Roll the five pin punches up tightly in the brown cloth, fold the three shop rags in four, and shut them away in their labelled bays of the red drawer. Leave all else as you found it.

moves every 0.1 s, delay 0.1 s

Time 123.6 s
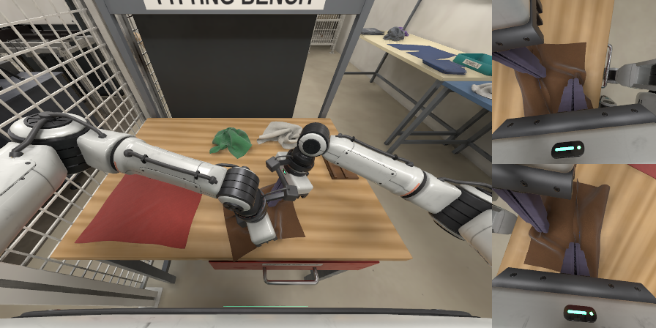C549 R523625315475597493473500596002e603570282 L519625294530595509528500404002e426546299 E500549

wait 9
L500499500500500500514
L500497500
hold
L499499500500500500521
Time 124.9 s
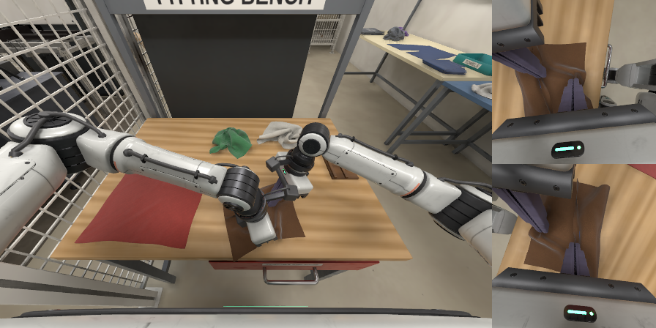C549 R523625315475597493473500596002e603570282 L519624294530595509527500404002e426545299 E500549

L498495501
L496490502500500500507
L495488503
L495488505500500500513
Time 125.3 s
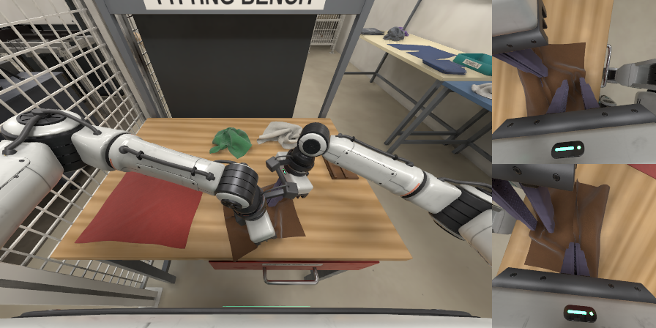C549 R523625315475597493473500596002e603570282 L518622294530595509528500404030e425544299 E500549

L494491513499498501500
L491495523499496502513
L490497527499496502500e495491499
L490496528499496502512e495493499
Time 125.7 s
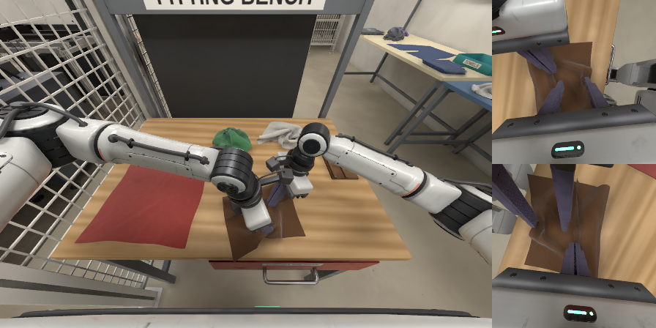C549 R523625315475597493473500596002e603570282 L515618300528596509530500405056e422541299 E500549

L490496528500495502500e496496499
L490497526500496502500e496497499
L493500523500498502500e500499500
L497504518500499501500e500503500
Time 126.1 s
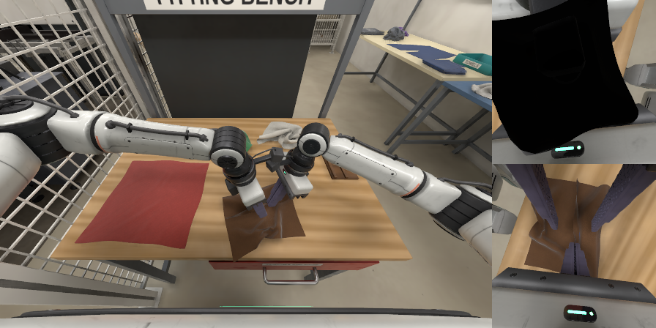C549 R523625315475597493473500596002e603570282 L511616312525596509536500407068e420539298 E500549

L499506516e501504500
L499506515e501503500
L499509509e501504500
L500511503e500505500
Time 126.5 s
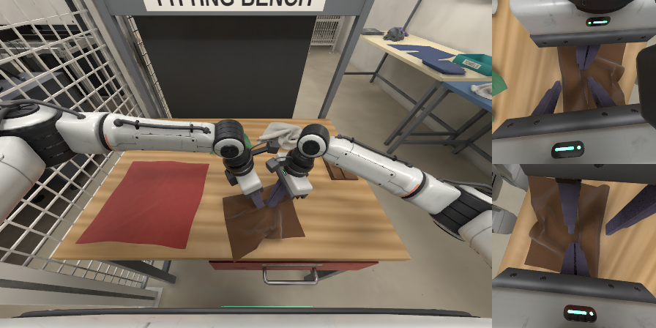C549 R523626315475597493473500596002e603571282 L510619319524597509537500407068e421541298 E500549

L501510501e500504500
L501509501
L500510500
L500510500
